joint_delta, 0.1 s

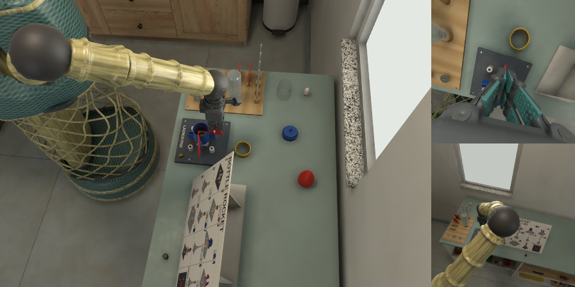R joints 155 38 -1 116 -49 -46 36, 618 -442 135, -2 1 -100, -28 -96 0, 3. Torso joints 595. Base. Camera 576 -1101 1236, 2 47 -88, 99 -16 -6

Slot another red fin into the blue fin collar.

R501498497503496507504497 B500500500
